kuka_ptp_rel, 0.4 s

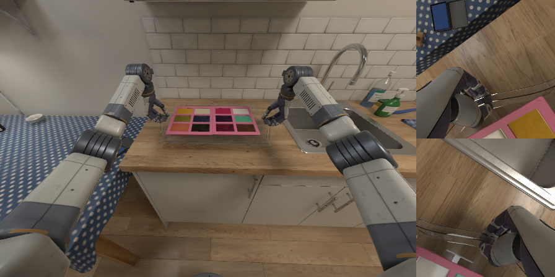R joints 81 24 -50 47 61 -100 109, 732 -242 230, 14 67 -73, 2 -73 -68, 0, tips 14 44 121, 18 59 124, 3 57 124, -13 57 121, -29 64 109. L joints 76 19 -31 46 43 -107 104, 730 246 229, 13 -67 -73, -1 -74 67, 0, tips 16 -44 122, 20 -58 125, 5 -57 124, -12 -57 122, -28 -64 109. Torso joints 649. Base. Head 3 41. Camera 137 4 608, 75 4 -66, 5 -100 0

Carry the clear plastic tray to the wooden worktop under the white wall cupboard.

R: PTP_REL {A1 -3.22, A2 0.19, A3 0.12, A4 0.56, A5 -0.74, A6 2.59, A7 -0.69}
L: PTP_REL {A1 -4.77, A2 1.08, A3 0.64, A4 4.22, A5 -0.26, A6 0.93, A7 1.69}
